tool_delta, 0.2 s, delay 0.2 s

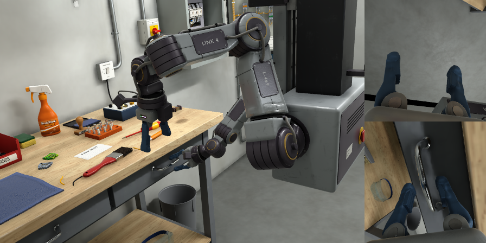R -85 606 1258, -89 38 26, -32 -91 25, 31. L -94 316 797, -3 99 13, 54 -9 84, 72. Base. Camera 666, -3 33 94, 100 9 0

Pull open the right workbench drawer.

R499501523499499500498 L500500500500500500500 B500500500
